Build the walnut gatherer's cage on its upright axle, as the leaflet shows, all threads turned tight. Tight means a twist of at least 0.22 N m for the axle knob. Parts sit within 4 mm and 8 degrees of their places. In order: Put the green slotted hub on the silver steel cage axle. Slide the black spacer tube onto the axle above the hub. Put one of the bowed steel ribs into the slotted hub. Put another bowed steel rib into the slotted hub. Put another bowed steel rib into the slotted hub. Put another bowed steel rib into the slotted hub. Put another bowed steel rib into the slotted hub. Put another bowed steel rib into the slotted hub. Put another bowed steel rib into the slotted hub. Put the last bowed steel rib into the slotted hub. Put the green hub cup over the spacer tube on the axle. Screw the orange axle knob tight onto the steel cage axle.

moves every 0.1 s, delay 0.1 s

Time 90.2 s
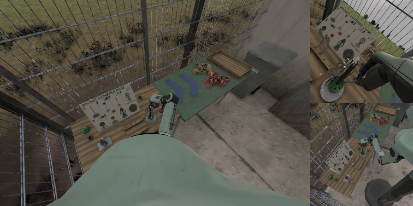C556 R497707381491599507424488564000t520547648i523564650m508554576r486552567e507659278

R498505500
R498506499
R500505500
R500504501
hold
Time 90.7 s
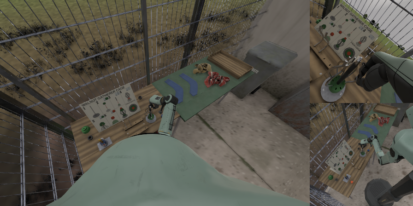C556 R496710381491599508425488565000t520547648i523564650m508554576r486552567e506659278

R500501500
hold
hold
hold
hold
hold
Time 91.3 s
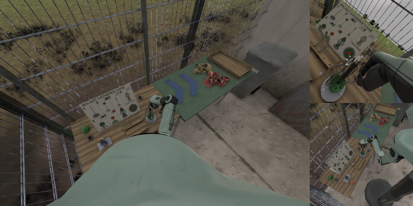C556 R496710381491599508425488565000t520547648i523564650m508554576r486552567e506659278

hold
hold
hold
hold
hold
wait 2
